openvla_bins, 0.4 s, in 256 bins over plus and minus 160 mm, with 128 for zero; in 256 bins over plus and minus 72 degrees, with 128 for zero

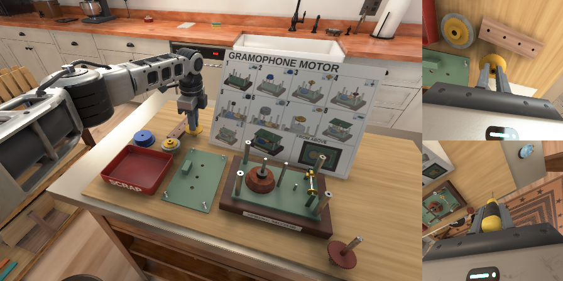R 461 5 198, 2 75 67, 84 35 -41, 29. L -58 -52 660, 0 76 65, 30 -62 72, 15. Base. Head 18 41. Camera 461, 0 -75 -66

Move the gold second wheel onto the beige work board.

128 128 128 128 128 128 44 128 133 132 128 128 128 0 128 128 128 128 128
